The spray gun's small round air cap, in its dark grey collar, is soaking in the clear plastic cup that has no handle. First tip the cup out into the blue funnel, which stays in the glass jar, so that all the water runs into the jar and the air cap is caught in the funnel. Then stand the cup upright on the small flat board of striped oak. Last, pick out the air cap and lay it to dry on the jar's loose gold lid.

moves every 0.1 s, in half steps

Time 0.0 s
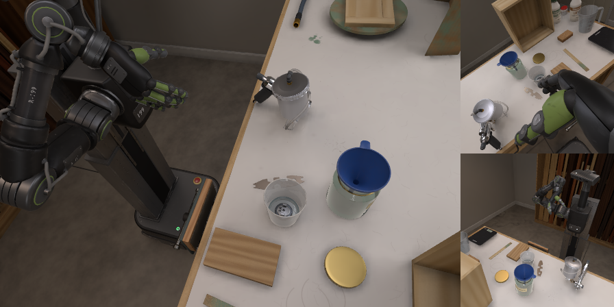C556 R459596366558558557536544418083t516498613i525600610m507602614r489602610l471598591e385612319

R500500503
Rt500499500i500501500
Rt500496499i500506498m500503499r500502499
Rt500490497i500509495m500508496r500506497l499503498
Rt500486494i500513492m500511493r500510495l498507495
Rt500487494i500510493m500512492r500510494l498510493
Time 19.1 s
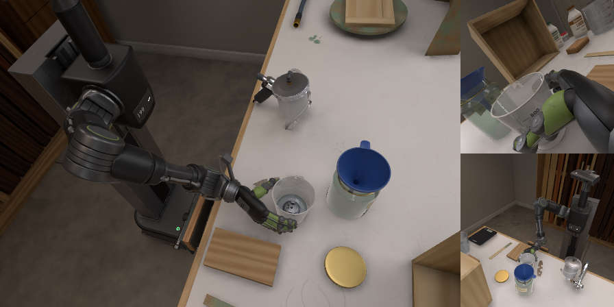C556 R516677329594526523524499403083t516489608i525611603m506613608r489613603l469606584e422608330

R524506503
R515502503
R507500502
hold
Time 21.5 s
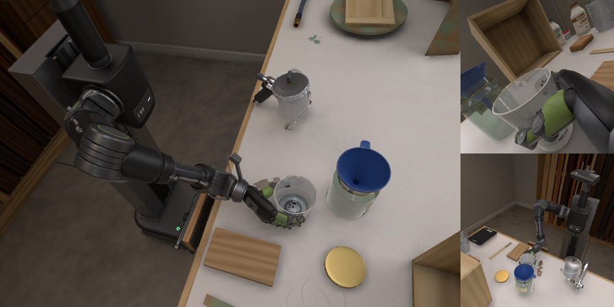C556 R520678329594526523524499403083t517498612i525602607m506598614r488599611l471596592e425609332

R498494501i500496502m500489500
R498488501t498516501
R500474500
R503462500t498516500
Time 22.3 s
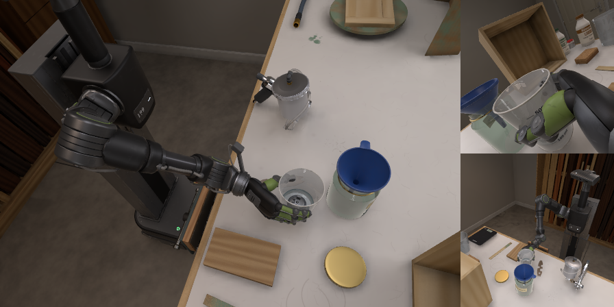C556 R522665327593529522524496403083t517499612i524601608m506597614r488598611l471595593e419599334

R529412478479498513500t497514500m501490501e488448545
R534412476478496514500
R542414469475496514500
R546422468475498514500
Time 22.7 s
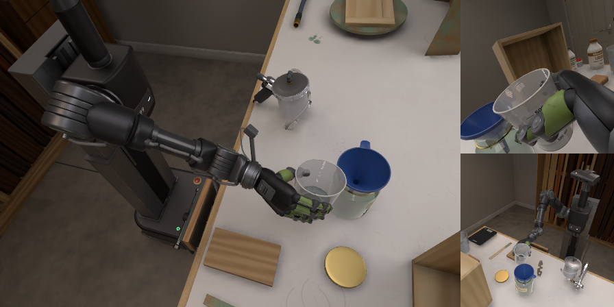C556 R529647322589541519528484405083t517500613i524601608m506597614r488598611l471595593e418590344

R555434471478498514500
R560446475478498514500t496514499m501489501r500496501
R558466484479498513500
R550480494482498510500
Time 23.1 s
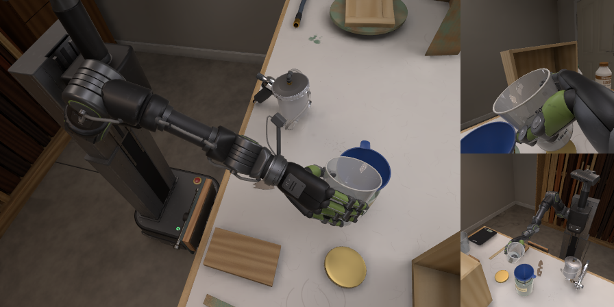C556 R542634315583554513533470410083t517500613i524601608m506597614r488598611l471595593e427590354

R535494501487500506500
R520502504490500504500
R508502506t495513499i501497501r501496501
hold
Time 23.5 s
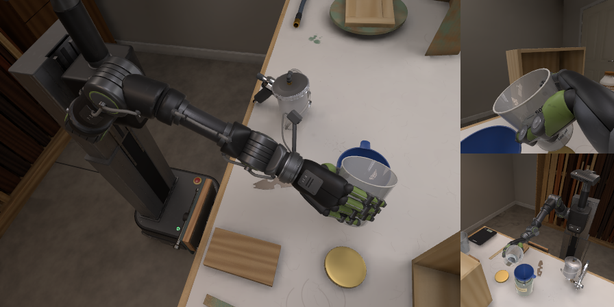C556 R547634315581558509535466413083t516500613i524601608m506597614r488598611l471595593e432593359

hold
hold
hold
hold
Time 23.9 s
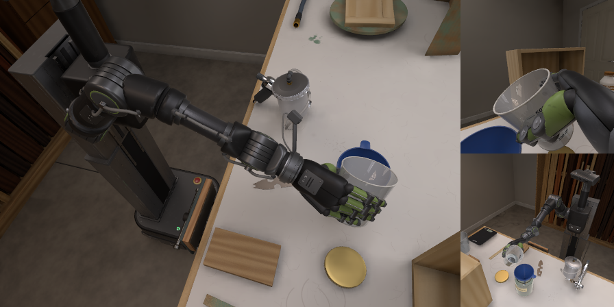C556 R548634315581558509535465413083t516500612i525601608m506597614r488598611l471595593e432593359

hold
hold
hold
Rt497512499i500497501m501488501r501494502
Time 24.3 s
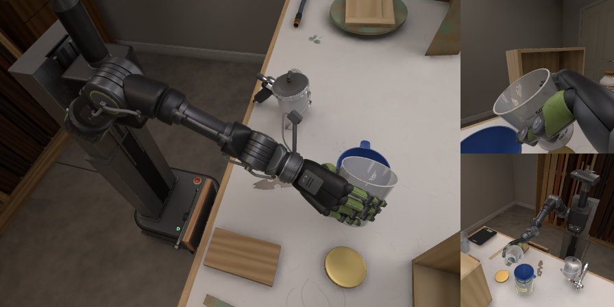C556 R548634315581558509534465413083t515500612i525601608m506597614r488598611l471595593e432593359

hold
hold
Rm501487501r500493502
hold
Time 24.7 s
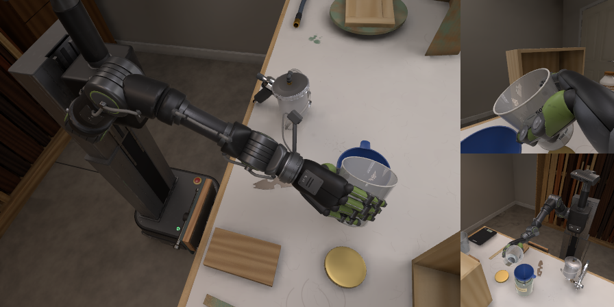C556 R548634315581558509534465413083t515500612i525601608m506598615r488598611l471595593e432593359

hold
hold
hold
hold
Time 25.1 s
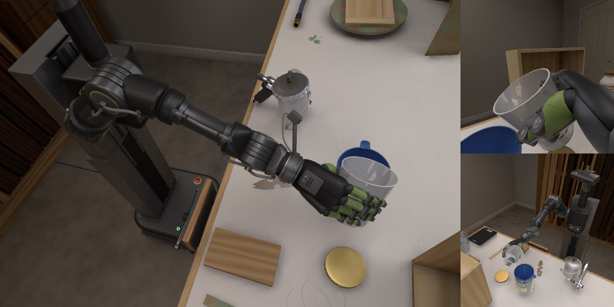C556 R548634315581558509534465413083t515500612i525601608m506597615r488598611l471595593e432593359

hold
Rt498512499
hold
hold
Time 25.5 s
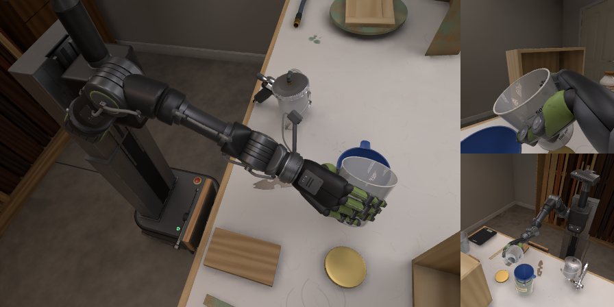C556 R548634315581558509534465413083t516500612i525601608m506597615r488598611l471595593e432593359

hold
hold
hold
hold
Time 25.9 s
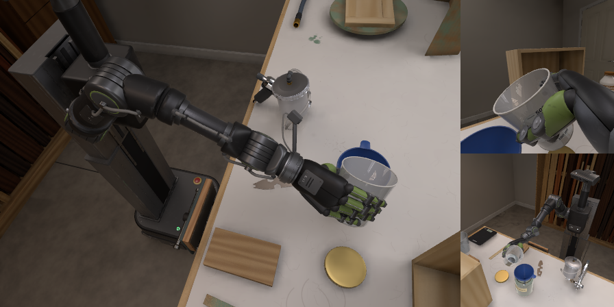C556 R548634315581558509534465413083t516500613i525601608m506597615r488598611l471595593e432593359

hold
Rt499512500r500492502
hold
hold
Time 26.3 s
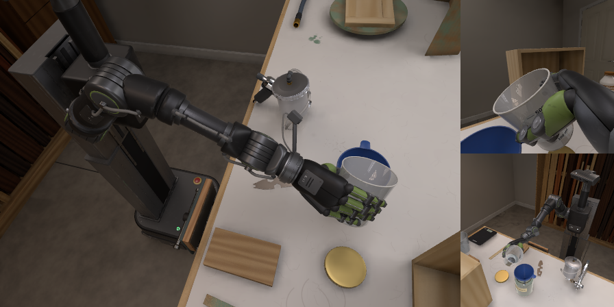C556 R548634315581558509534465413083t516500613i525601608m506597615r488597612l471595593e432593359

hold
hold
hold
hold
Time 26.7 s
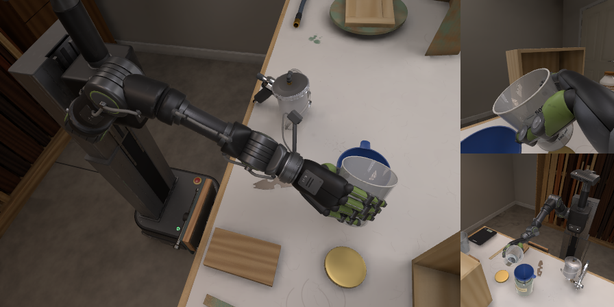C556 R548634315581558509534465413083t516500613i525601608m506597615r488597612l471595593e432593359

hold
hold
hold
hold
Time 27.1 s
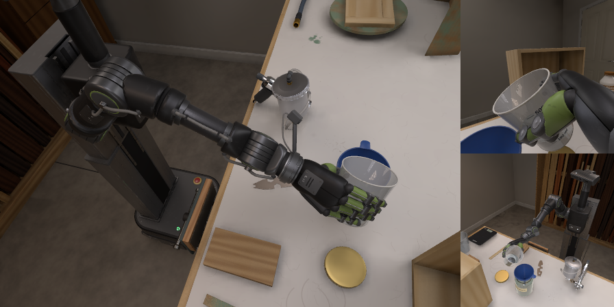C556 R548634315581558509534465413083t516500613i525601608m506597615r488597612l471595593e432593359

hold
hold
hold
hold
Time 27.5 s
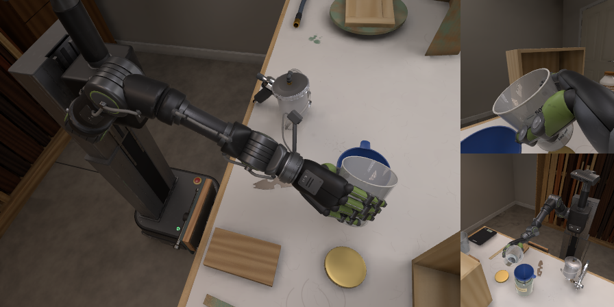C556 R548634315581558509534465413083t516500613i525601608m506597615r488597612l471595593e432593359

hold
hold
hold
hold
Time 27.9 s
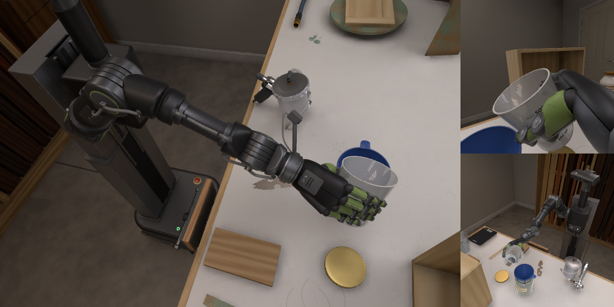C556 R548634315581558509534465413083t516500613i525601608m506597615r488597612l471595593e432593359

hold
hold
Ri499498501r501493502
hold
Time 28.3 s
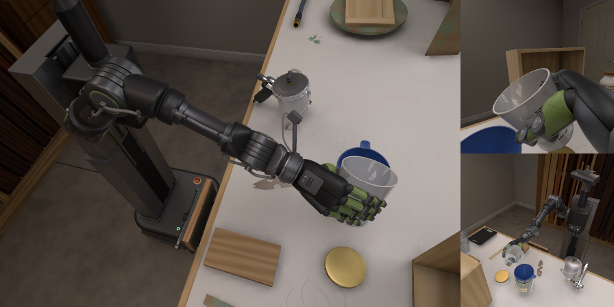C556 R548634315581558509534465413083t516500613i525602608m506597615r488597612l471595593e432593359

hold
hold
hold
hold
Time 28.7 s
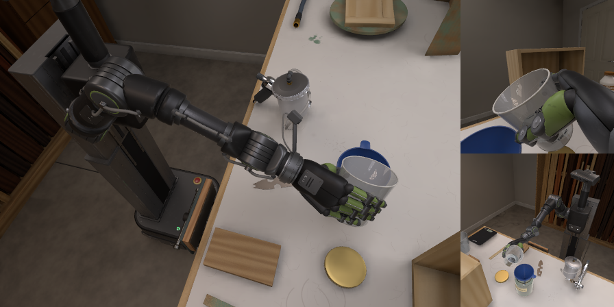C556 R548634315581558509534465413083t517499613i524602608m506597615r488597612l471595593e432593359

Rt497513500i500497501
hold
hold
hold
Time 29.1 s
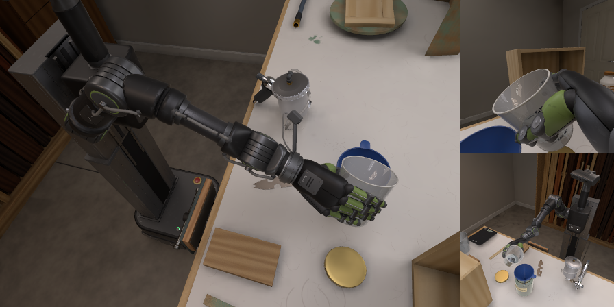C556 R548634315581558509534465413083t517499612i524602608m506597615r488597612l471595593e432593359

hold
hold
hold
hold
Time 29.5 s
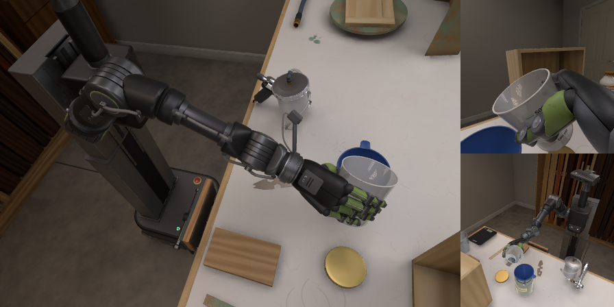C556 R548634315581558509534465413083t517499612i524602608m506597615r488597612l471595593e432593359

hold
Rt496513499i501498500
hold
hold
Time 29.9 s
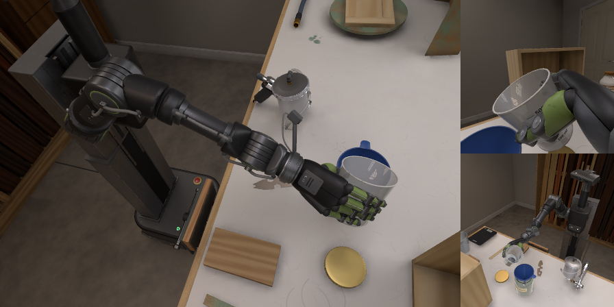C556 R548634315581558509534465413083t517500612i525601607m506597615r488597612l471595593e432593359

hold
hold
hold
hold
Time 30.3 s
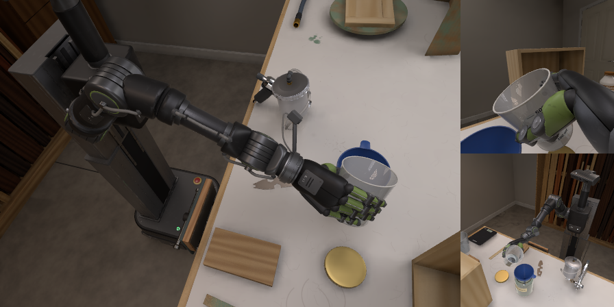C556 R548634315581558509534465413083t517500613i525601607m506597615r488597612l471595593e432593359

hold
hold
hold
hold
